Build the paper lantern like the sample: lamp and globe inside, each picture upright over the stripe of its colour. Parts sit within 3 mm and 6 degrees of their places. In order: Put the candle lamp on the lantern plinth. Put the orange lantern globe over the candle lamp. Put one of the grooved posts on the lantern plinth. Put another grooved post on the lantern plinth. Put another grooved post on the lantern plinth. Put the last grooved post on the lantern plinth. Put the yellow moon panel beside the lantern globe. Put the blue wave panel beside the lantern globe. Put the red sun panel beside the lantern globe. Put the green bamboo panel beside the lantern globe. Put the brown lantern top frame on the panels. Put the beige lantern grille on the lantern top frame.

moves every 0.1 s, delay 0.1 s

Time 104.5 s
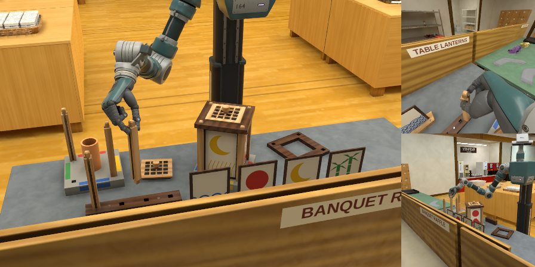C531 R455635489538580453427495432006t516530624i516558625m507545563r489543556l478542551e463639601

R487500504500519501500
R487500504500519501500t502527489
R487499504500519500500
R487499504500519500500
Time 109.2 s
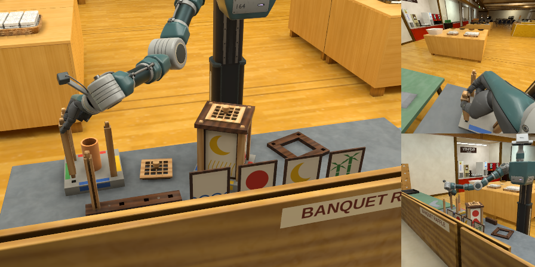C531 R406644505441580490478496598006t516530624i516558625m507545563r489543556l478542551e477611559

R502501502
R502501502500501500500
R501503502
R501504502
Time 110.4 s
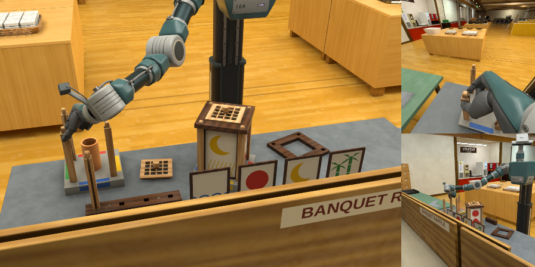C531 R406651504441580491481496598006t515530624i516558625m507545563r489543556l478542551e476608558

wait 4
Rt500514496i502487495
Rt501500500i500499500
Rt500499500i500501500
Rt500498500i500501500
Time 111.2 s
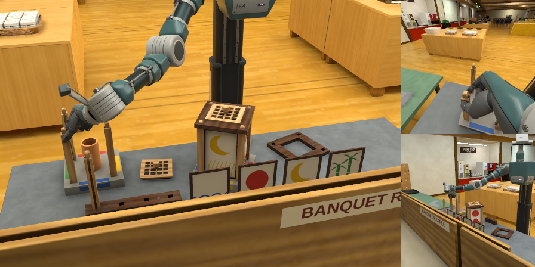C531 R406651504441580491481496598008t515529624i516560626m507545563r489543556l478542551e476608558

Rt500499500i500502500
Rt500498500i500502500
Rt500492500i499510500m500498503r500498503l500499503
Rt500491500i499512499m500498505r501497504
Rt500494500i500510500m500499508r500498506l501498506
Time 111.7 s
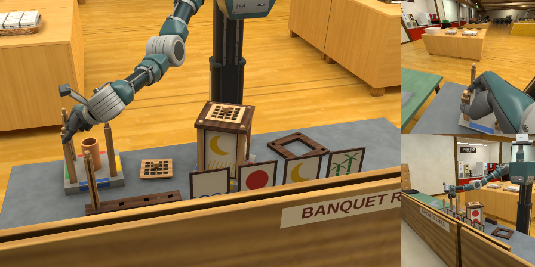C531 R406651504441580491481496598016t515524624i515566626m507544564r490542557l478541552e476608558

hold
Ri500501500m500501506r500500503l500500503
Rr500500502l500500502
Rr500500502
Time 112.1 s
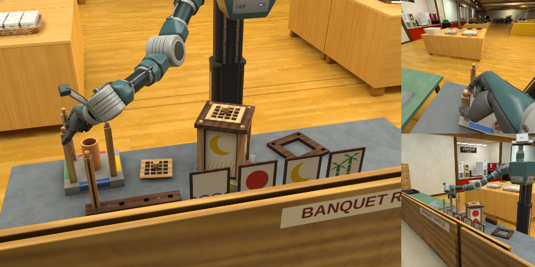C531 R406651504441580491481496598024t515520624i515573625m507544572r490540563l478540557e476608558

Rr500500502
Rr500500502l501500501
Rr500500502l501500501
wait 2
R503493503
R506487503
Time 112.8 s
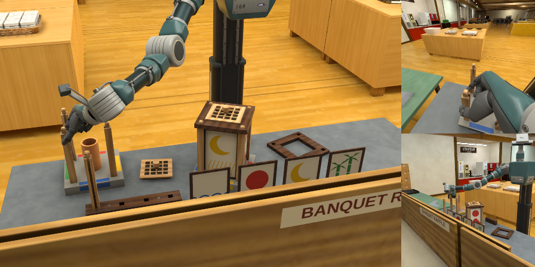C531 R406651504441580491481496598024t515520624i515573625m507544574r490540566l479539559e476608558

R510478503
R512471503i500501500
R512472503499497501500
R512478501499492501500e515512504
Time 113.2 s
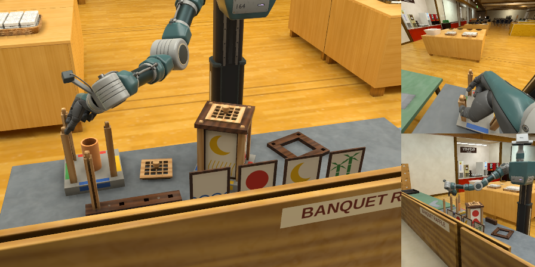C531 R410641505441580491480497598024t515520624i515574625m507544574r490540566l479539559e479611559

R511487499500487501500e517516507
R509494497500484501500
R507498496500482502500
R506499496499481502500
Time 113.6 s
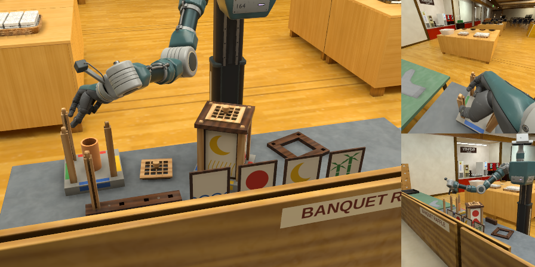C531 R414636503443579478460497592024t515520624i515574625m507544574r490540566l479539559e486619563

R506499496499481501500
R506499495499481501500
R507499495499481501500
R507499495499481501500
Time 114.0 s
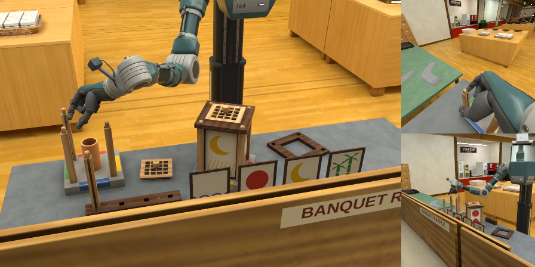C531 R417636499451577460433497574024t515520624i515574625m507544574r490540566l479539559e488630572

R506498495498481501500
R506499495498481501500
R506499496499481501500
R505499495499481500500
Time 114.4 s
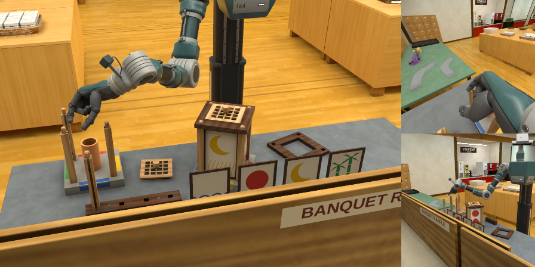C531 R419636496461576447417497556024t515520624i515574625m507544574r490540566l479539559e488635578

R505499495498481500500
R505499495498481500500e488509516
R505499495498482500500e486507515
R505498494498481500500
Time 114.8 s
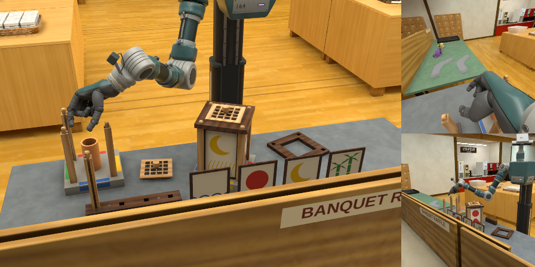C531 R422635493478574437405497530024t515520624i515574625m507544574r490540566l479539559e485639585

R505498494498481500500
R505499495498481500500
R505502494498481500500
R505506491498482500500
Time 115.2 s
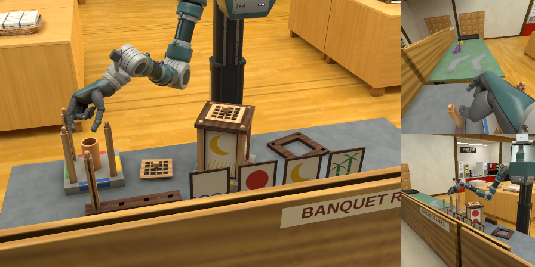C531 R424635490496572431400497503024t515520624i515574625m507544574r490540566l479539559e479641591

R505513489499485499500
R505518488499488499500
R504517491499493500500
R503512495
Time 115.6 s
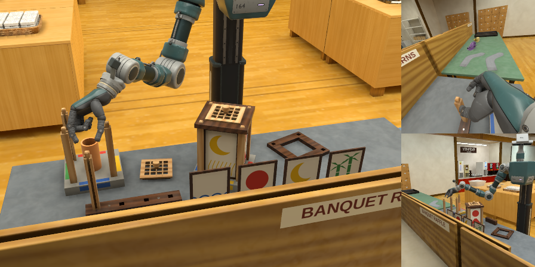C531 R427641484511571430402497482024t515520624i515574625m507544574r490540566l479539559e474641595

R502506499
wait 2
R501499501
hold
R501499501
hold
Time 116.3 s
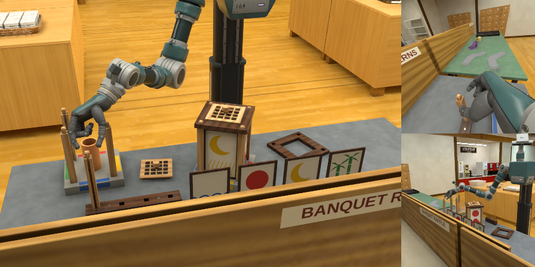C531 R427643483511571430402497481024t515520624i515574625m507544574r490540566l479539559e475642595

hold
R501501499
R501504497e496498499
R502508495t500504500i500496500r500500499
R502510493t500501500i500499500r501500500
R502511492t500504500i500497500r500500499
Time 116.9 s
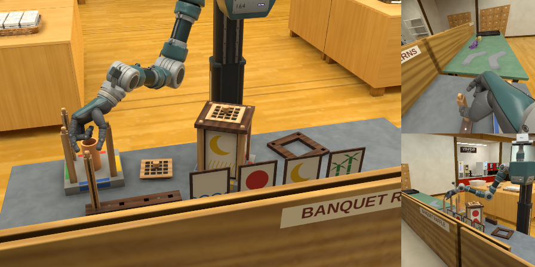C531 R427645482511571430402497481023t515520624i515574625m507544574r490540566l479539559e474641594

R502510493t500509499i501491499m500500498r500500498l500500498
R502509496t500503500i500496500m500500501r499500500l500500501
R502506497t500502500i500497500r500500501
Rt500501501i500498501
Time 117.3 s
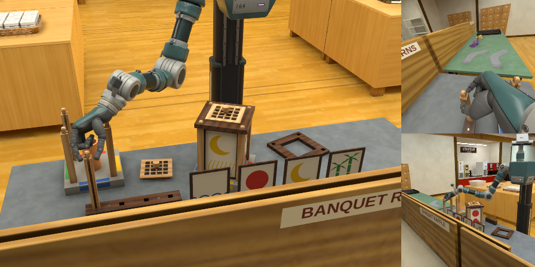C531 R428650478511571430402497481013t515527624i516567625m507544573r490540565l479539558e475641593

hold
Rt500503500i500496500
R501499501t500505500i500494500
Ri500494500
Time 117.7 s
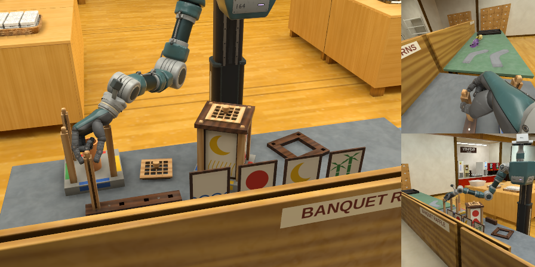C531 R428651478511571430402497482011t515528624i516565626m507544575r490540566l479539560e476641592

Ri500495500
Rt500506498i501493497m500500499l500500499
Rt501517494i503483493m500500497r500500497l500500497
Rt503527489i505475488
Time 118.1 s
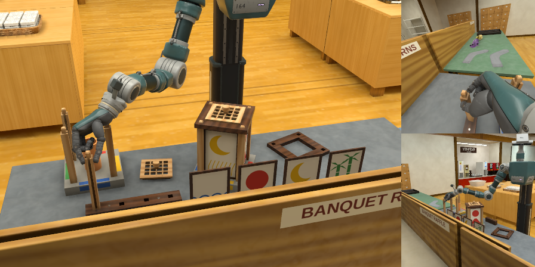C531 R428651478511571430402497482007t515530625i515561626m507544575r490540566l479539560e476641592

Rt503527489i505474489m500500497r500500497l501500497
Rt503527489m500500497r500500497l501501498
Rm500500497r500500497l501501498
Ri505474488m500500497r500500497l500500498
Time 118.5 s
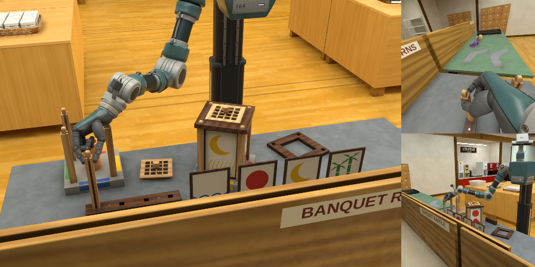C531 R428651478511571430402497482005t516532624i516560625m507544571r490540563l479540556e476641592

R501495501m500500497r500500497l500500498
R500490501
R500484501m500500497r500501497l500501498
R500481502
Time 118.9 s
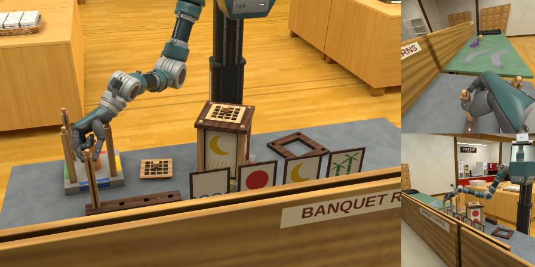C531 R428649477511571430402497481005t516532624i516560625m507544567r490540559l479540554e476640592

R501478502m500500497l500501498
R501476501
R501481501m500501497r499501499
R501487501
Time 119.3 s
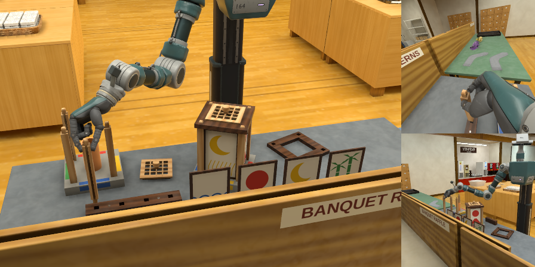C531 R428641478511571430402497481005t516532624i516560625m507544564r490541557l478541552e475639590

R501494501
Rr500502499
hold
hold
R500494502
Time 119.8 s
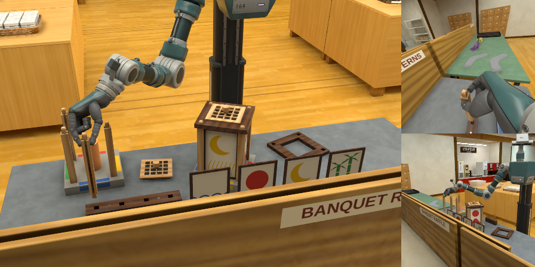C531 R428638477511571430402497481005t516532624i516560625m507545562r490543556l478541551e474638589

R500487502
R501476501
R501466501e492490489
R501456501e490486485
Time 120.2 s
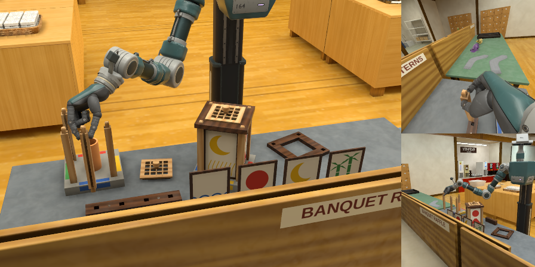C531 R428631478511571430402497481005t516532624i516560625m507545562r490543556l478541551e474637587

R500449502e490483481
R499446505e490481480
R498447510e489481483
R495450519e487484489
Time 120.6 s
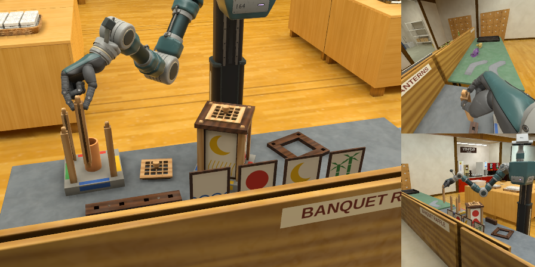C531 R427610479511571430402497481005t516532624i516560625m507545562r490543556l478541551e470631580

R493456529499500499500e486489496
R492467540
R492479548500499500500
R493492551
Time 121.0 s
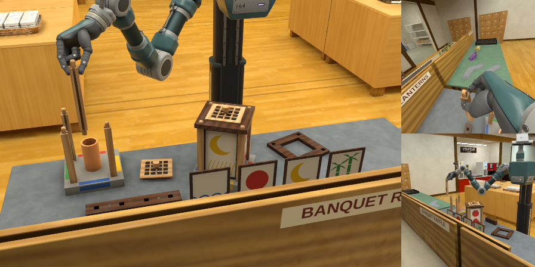C531 R424593492511570430402497481005t516532624i516560625m507545562r490543556l478541551e464626578

R494501553
R497509553500499500500
R499515552
R502521550501499499500e508524536
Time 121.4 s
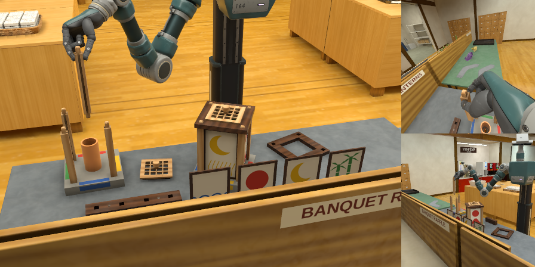C531 R422595515512570430402496480005t516532624i516560625m507545562r490543556l478541551e463633588

R504527547501499499500
R504534543501499500500
R505539537
R506544530500499500500
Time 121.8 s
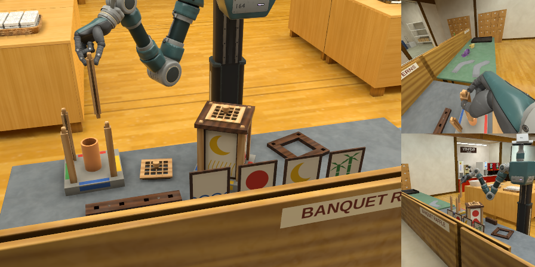C531 R424607534513571430402497479005t516532624i516560625m507545562r490543556l478541551e470643604

R506548523
R504551516
R503551510
R502546505
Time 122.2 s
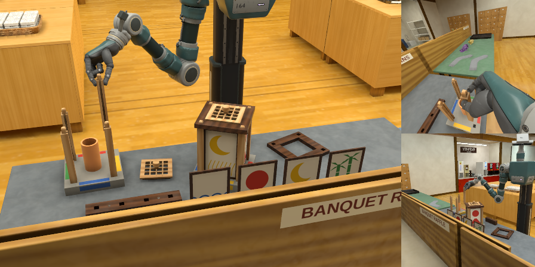C531 R426628542513571430403497478005t516532624i516560625m507545562r490543556l478541551e486651622

R502537502
R501525501
R501515501
R501507501
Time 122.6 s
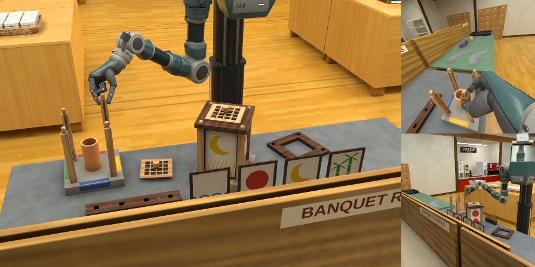C531 R426642543513571430402497478005t516532624i516560625m507545562r490543556l478541551e496652631

hold
hold
hold
hold
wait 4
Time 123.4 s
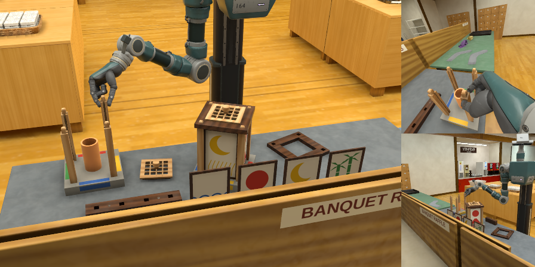C531 R426643543513571430402497478005t516532624i516560625m507545562r490543556l478541551e497652631

R501500500
R501500499
hold
hold
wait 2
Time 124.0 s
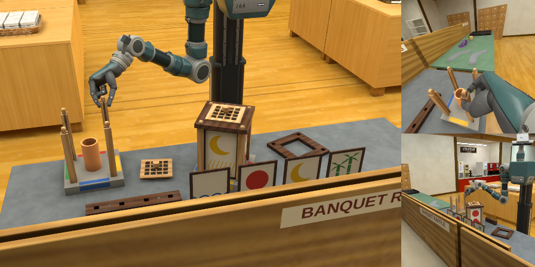C531 R426643542513571430402497478005t516532624i516560625m507545562r490543556l478541551e497652631

R501500501
R501501501501500501500
R501502500
R501503500e496500505
R501504501e493500509
R500506501e493499511
